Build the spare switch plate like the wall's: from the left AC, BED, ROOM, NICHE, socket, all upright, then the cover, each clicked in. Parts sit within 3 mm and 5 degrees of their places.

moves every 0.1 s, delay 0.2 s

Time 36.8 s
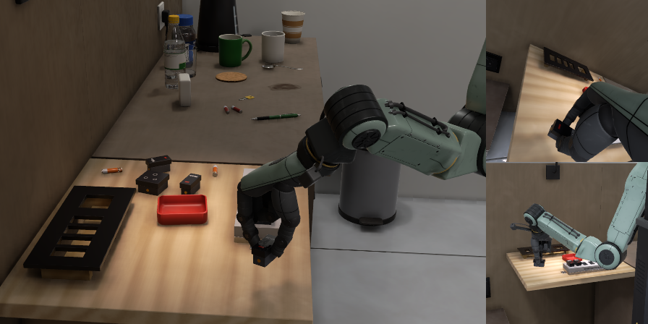C523 R508628478500600500413500550008t519537648i522574650m508553576r487551568e600601517

R471500511500468500500
R472500511499469501500t503521494i503480493
R472501510499469501500
R473503510499470501500t503520494
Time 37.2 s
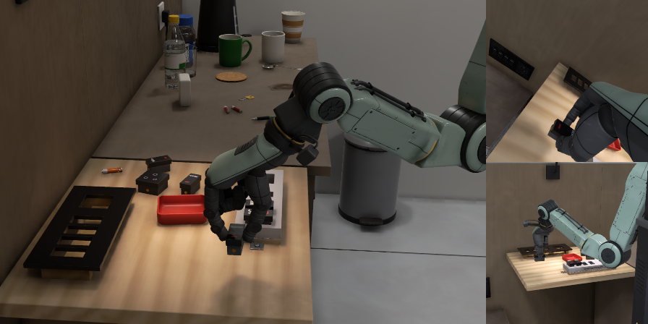C523 R495627483501600500400501503009t519537648i521574650m508554575r487551567e597601522

R475509509499473501500
R479518507499477501500
R486526505499484500500t503519494i502481494
R493531503500492500500
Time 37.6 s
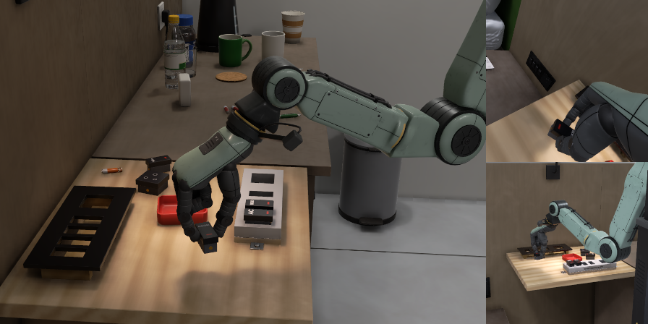C523 R484631487500600500408500462009t519537648i521574650m508554575r487551567e589599526

R498527501i503482494
R501516500t503517495i503483494
R501508499t501508498i501492498
R501504499t499500500i499500500
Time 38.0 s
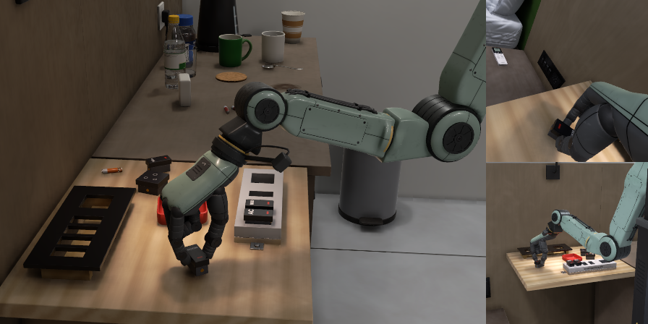C523 R482642488500600500411501455009t520537648i521575650m508554575r487551567e589599527

R500501500t500499500i500501500
hold
R500499500t500499500i500501500
hold
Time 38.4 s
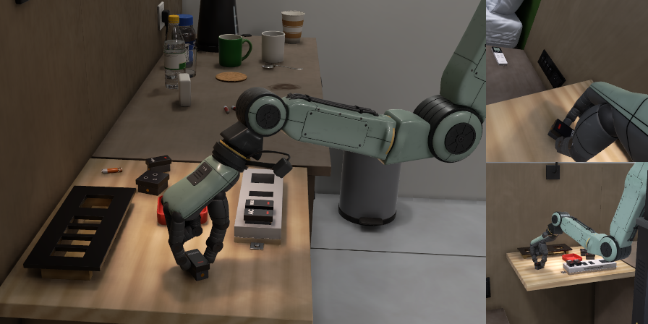C523 R482643488500600500410500456012t519535649i521577650m508554575r487551567e589599527

Rt500496500i499505500m500500501r500499501
Rm500499506r500498506
Rm500499505r500499507
Rm500499508r500499507
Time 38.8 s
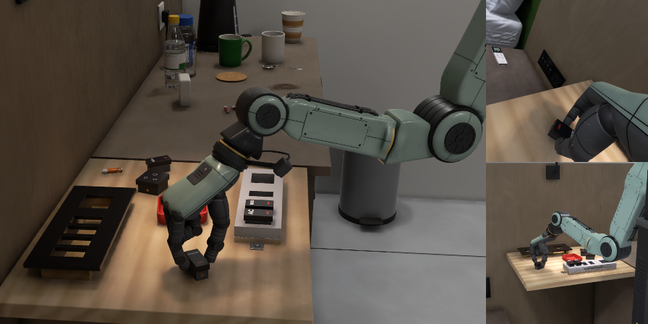C523 R483643487500600500410500456017t519531649i520581650m508554577r487550569e589599527

Rm500500505r500499506
R500496500i500499500m500501505r500499505
R500490500500501500500m500500503
R500480500500506500500t500497500i500503500m499500503
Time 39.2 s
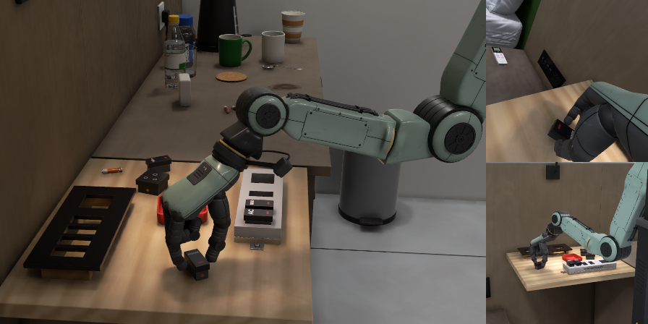C523 R483643487500600500410500456018t519531649i520582650m508553585r487549577e589599527

R500469500500513500500t500493500i499507499m499500502
R500470500500522500500t500490500i499510499m500500502
R500481500500529500500t500489500i499510500m500500502
R500492500500532500500t500489500i500510500
